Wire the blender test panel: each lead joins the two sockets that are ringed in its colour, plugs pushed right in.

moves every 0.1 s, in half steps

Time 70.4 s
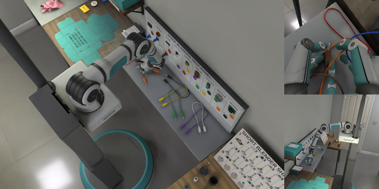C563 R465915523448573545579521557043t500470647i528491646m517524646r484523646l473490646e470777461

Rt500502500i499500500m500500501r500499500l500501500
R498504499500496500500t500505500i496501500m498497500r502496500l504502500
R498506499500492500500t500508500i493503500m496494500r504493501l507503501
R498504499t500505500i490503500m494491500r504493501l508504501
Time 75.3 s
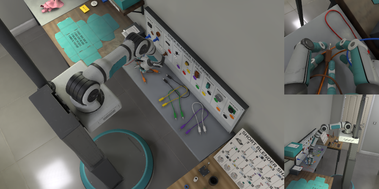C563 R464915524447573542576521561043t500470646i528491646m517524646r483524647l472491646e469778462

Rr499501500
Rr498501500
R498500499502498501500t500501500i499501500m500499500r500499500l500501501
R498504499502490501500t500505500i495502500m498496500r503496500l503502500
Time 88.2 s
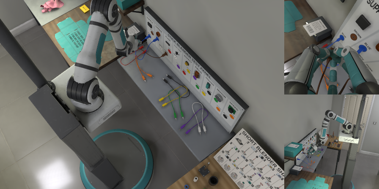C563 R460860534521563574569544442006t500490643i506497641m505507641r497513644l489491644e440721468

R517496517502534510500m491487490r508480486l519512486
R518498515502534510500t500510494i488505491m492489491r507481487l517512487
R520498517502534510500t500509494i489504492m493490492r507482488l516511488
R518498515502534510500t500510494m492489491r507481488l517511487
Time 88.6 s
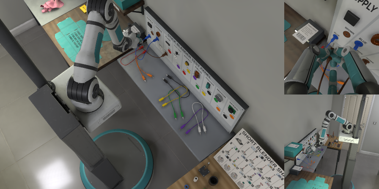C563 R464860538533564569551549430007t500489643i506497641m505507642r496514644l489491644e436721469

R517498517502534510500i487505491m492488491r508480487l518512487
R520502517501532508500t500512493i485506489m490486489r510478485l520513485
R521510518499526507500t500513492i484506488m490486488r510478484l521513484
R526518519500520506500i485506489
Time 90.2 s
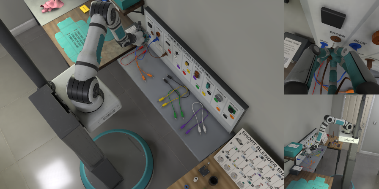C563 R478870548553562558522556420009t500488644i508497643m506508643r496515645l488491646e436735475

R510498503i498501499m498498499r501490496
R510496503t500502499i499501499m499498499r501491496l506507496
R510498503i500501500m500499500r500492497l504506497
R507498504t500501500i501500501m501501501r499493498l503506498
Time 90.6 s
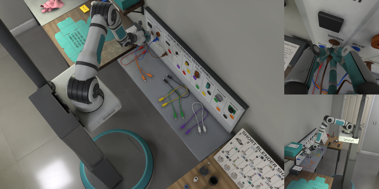C563 R480870550554561558522556420010t500487645i509497643m507509644r495515646l487491646e436737476

R507498504t500497502i506499504m503504503r496499501l497503501
Rr496498501l497504501
Ri505499502r496497500l498505500
Rt500499500r496496500l499506500
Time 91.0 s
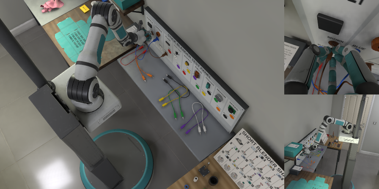C563 R481870550554561558522556420016t500485647i514496647m509512646r492516648l484492648e437738476

Rr496495499l500506499
Rr497494498l501506499
Rr497493498l502507498
Rt500501500i499500500m499499500r499494498l503505498
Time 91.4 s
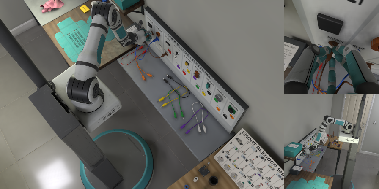C563 R481870550554561558522556420017t500485647i515495647m509512646r490516648l482493648e437738476

Rt500504499i495501498m497496498r504491496l508505496
Rt500509495i488504493m493490493r508486491l515507491
Rt500500501i500500501m500500501r501495499l503503499
Rt500497501i503499502l501505500
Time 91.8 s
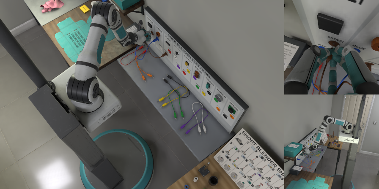C563 R481870550554561558522556420009t500489645i511496645m506509644r494515646l486492646e437738476

Rr497495500
Rl502506499
Rm501501500r498492498l503507498
hold
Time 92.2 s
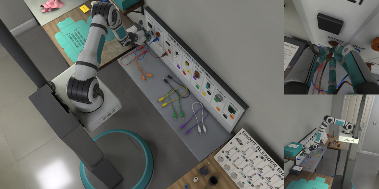C563 R481870550554561558522556420015t500485646i514495647m508511647r492516648l484492648e437738476

Rr498491497l504508497
Rr498490497
Rt500501501i498501500m499498500r499492498l504506498
Rt500502499i496501498m497496498r502491496l507506496
Rt500510494i485505491m490487491r509482489l518509489
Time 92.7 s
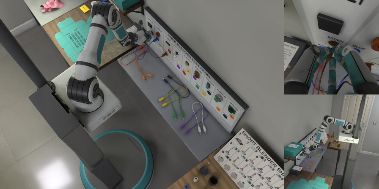C563 R481870550554561558522556420013t500486647i512496647m508510647r492516648l485492648e437738476

Rt500518488i475508482m485479482r516474480l528513480
Rt500517489i476508482m486480482r515473479l527514479
Rt500517489i476508481m486480481r515472477l528515477
Rr514472478l527515478
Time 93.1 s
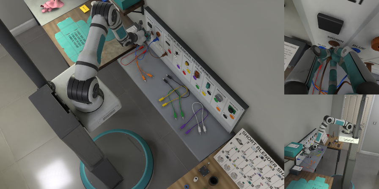C563 R481870550554561558522556420005t500491644i508497644m505507644r496514646l489492646e437738476

Rt500511494i483506488m490486488r510478485l521512485
Rt500509495i485505490m491487490r508480487l519512487
Rm491488490l518511487
Rt500508495i486505491m492489491r508481488l517511488
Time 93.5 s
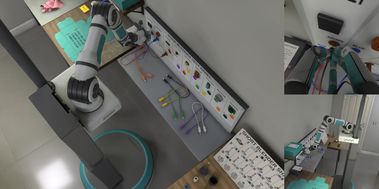C563 R481870550554561558522556420005t500491644i509497644m505507644r496514647l488492647e437738476

Rt500507495i488504492m493490492r507482489l516510489
Rt500507496m493490493
R501498498t500508495i486505491m492489492r508481488l517511488
R506498500t500510494i484505489m491487490r509479486l519512486
R510498503l519511487
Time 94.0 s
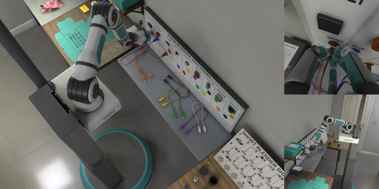C563 R481870550554561558522556420005t500491644i509497644m505507644r496514647l488492646e437738476

R513496506t500509494i485505490m491488490r508480487
R516496509l518511487
R518496510t500509495m492488491l518511488
R512498507l519511487
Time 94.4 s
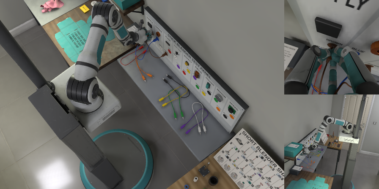C563 R482870551554561558522556420005t500490644i509497644m504507644r496514647l488491646e438738476

Rt500510493i483506488m491487489r510479485l520512485
Rt500510494r510479486l520512486
Ri484505489m491487490r509480486
Rr510479486
R509500505t500510494r510480486l520511486
R504498501t500504497i491503493m496493494r506486491l513508491
R501496498t500492500i506498499m504505500r497499497l498503497
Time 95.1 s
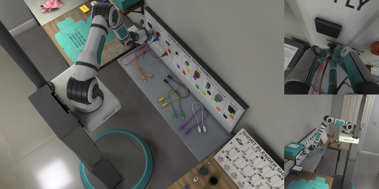C563 R482870551554561558522556420005t500490644i509497644m504507644r496514647l488491646e438738476

R503494497t500484502i516495502m511514503r490508500l488499500
Rt500484502i516495502m511515503r489509500l486499500
R500494494t500489502i512497503m508511503r489508501l486500501
R498492493t500496501r494504501l492501501
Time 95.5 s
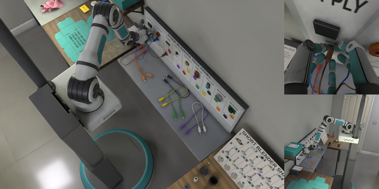C563 R483869551554561558522556420032t500475646i522492646m514519646r487521646l478491646e438737476

R500490494r498500501l498501501
R501492496r500499500
R503494497
R501496496l501500500
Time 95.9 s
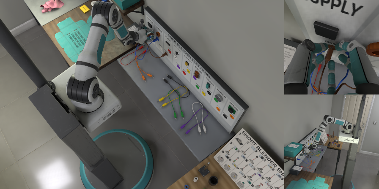C563 R483868551554561558522556420038t500473647i525492647m516521647r484522647l473492647e438736475

R491494489
R480494483
R477498484
R483500486
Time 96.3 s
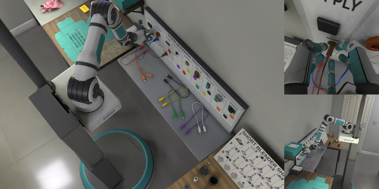C563 R480868549554561558522556420038t500473647i525492647m516521647r484522646l474492647e436735475

hold
R498498496
hold
hold
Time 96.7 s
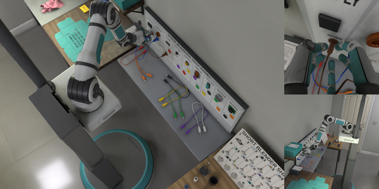C563 R479868548554561558522556420038t500473647i525492647m516521647r484522646l474492647e436735475

R496504499500490500500t500504500i496501500m498497500r502497500l504501500
R496510499500480500500t500507500i493502500m496494500r504495500l507502500
R498508496500484503500t500510500i490503500m494492500r506492500l510503500
Rt500511500i489503500m493491500r507491500l511503500
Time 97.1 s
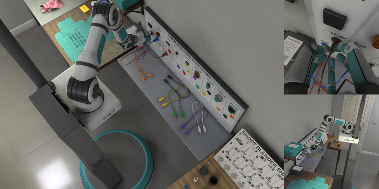C563 R478870548548561563529556423023t500481647i518494647m512516647r488517647l481494647e438735475

Rt500505500i494502500m496495500r503496500l506502500
R500498500t500505499i495502499m497496499r503495499l506502499
R503498500t500504498i494502497m497495497r503495497l506502497
R507496501t500510494i485505491m491488491r509488492l515505491
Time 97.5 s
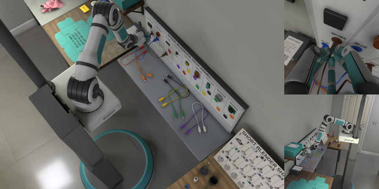C563 R478870548548562563529556422010t500488646i511496646m507510646r492512646l487496646e439736475

R510496503t500500501i499500500m500499500r501498500l502501499
R512496507501500498500t500504498i493502496m496494496r504494496l508503495
R515496510t500511493i483505488m490486489r510486489l518506488
R519496511t500498501i502500501m501501502r499501501l499499501
